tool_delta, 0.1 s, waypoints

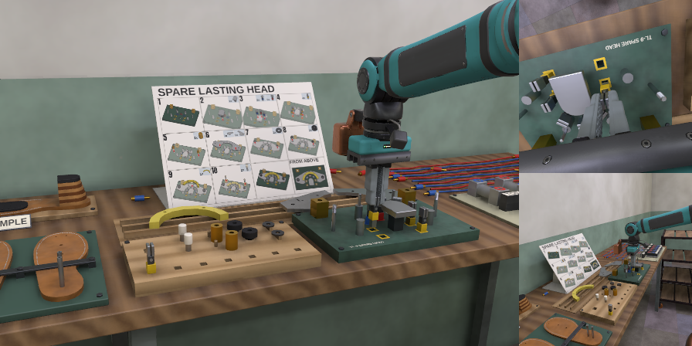R 229 313 927, 0 100 0, -93 0 -36, 10. Base. Camera 379, 0 28 96, 100 -2 0

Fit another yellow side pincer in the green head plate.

R500500504500499501490 B500499501
